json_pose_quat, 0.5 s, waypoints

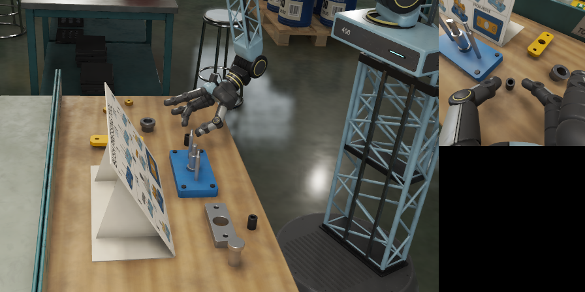R 600 -216 64, 79 10 -60, 16 -98 5, 41, tips 0 -34 176, 30 118 163, 0 31 178, -30 122 159. Camera 1528 1166 928, -52 -70 -49, -83 56 9
{"arm": {"position": [0.600, -0.216, 0.064], "rotation": [0.013, -0.891, -0.086, -0.446], "gripper": 0.041, "thumb": [0.000, -0.034, 0.176], "index": [0.030, 0.118, 0.163], "middle": [0.000, 0.031, 0.178], "ring": [-0.030, 0.122, 0.159]}}

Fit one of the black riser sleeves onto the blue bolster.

{"arm": {"position": [0.611, -0.215, 0.047], "rotation": [0.011, -0.891, -0.082, -0.446], "gripper": 0.040, "thumb": [0.000, -0.033, 0.176], "index": [0.030, 0.125, 0.156], "ring": [-0.030, 0.125, 0.156]}}
